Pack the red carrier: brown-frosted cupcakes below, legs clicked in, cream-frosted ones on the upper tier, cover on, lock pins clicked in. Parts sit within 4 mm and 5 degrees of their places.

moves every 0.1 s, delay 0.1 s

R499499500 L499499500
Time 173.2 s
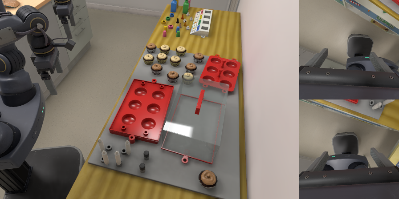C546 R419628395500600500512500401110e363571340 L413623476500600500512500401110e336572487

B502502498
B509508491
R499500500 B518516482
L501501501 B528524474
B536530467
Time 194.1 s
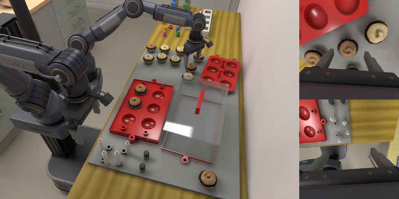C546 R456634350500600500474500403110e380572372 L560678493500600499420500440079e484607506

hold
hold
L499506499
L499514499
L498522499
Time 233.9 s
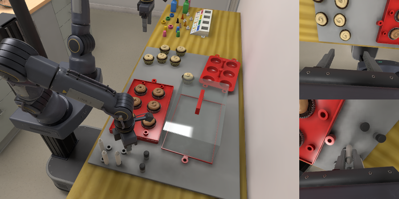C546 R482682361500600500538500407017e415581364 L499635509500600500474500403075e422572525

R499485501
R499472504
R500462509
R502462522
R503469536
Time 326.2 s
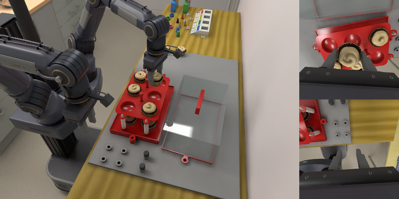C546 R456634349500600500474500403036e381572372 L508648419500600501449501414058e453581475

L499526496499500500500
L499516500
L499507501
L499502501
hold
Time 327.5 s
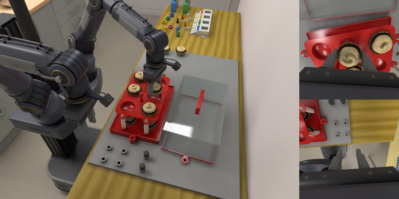C546 R456634350500600500474500403036e381572372 L508658417500600500449500414058e454583473

L500505501
L500511500
L500516501
L499517501
L499514501
L499509501500500499517
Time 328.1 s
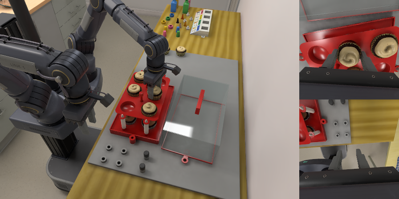C546 R456634349500600500474500403036e381572372 L508664417500600500449500414058e456584472

L499504502
hold
hold
hold
hold
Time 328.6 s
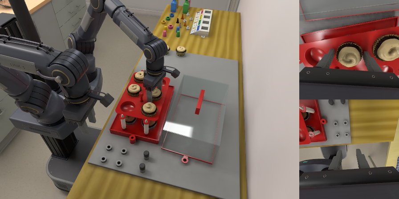C546 R456634350500600500474500403036e381572372 L508667417501600500449500414075e456584471

hold
hold
L499492501
L500483501
L501470504
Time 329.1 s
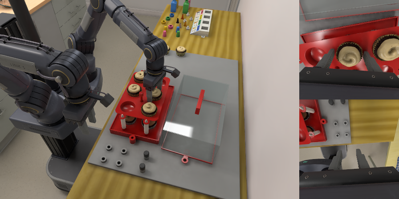C546 R456634349500600500474500403036e381572372 L508666417500600500449500414075e456584472

L502460509500499500504
L506461521500497500500
L511472534500495500500
L516488546500493500500
L517503551500492501500
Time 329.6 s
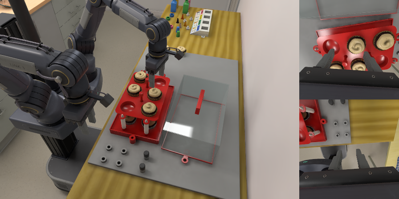C546 R456634349500600501474500403036e381572372 L511649425501600500453500412079e453580478

L517511553500491501500e500496522
L517513552500491500500
L517514552500492500500
L518514553500492500500
L518514552500491499500
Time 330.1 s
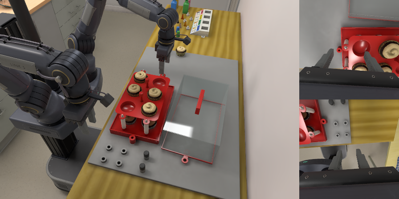C546 R456634350500600500474500403036e381572372 L520654452500600500467500406079e454579490

L518514553500491500500
L518514552500491500500
L518514552500491500500
L518514552500492499500
L518514552500492500500
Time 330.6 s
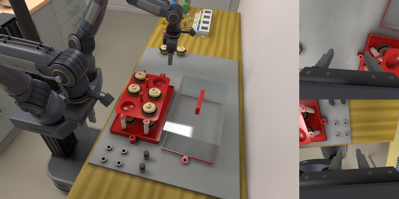C546 R456634350500600500474500403036e381572372 L530662479500600499483499402079e458581499

L517513552501491500500
L517514551501491500500
L517514551500492499500
L518514553500492499500
L518514553500491500500
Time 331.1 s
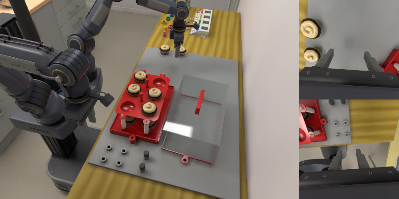C546 R456634350500600500474500403036e381572372 L539669504499600500496500400079e465587506

L517514550500492500500
L515512546500493500500
L513510539500495499500
L509507527501497499500
L505504516
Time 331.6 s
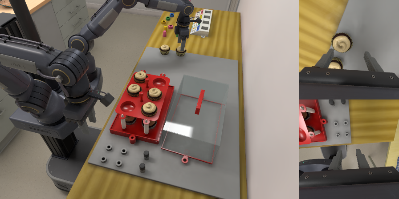C546 R456634350500600500474500403036e381572372 L549676531500600499511499401079e475598514

L502501507500499500500
hold
hold
hold
hold
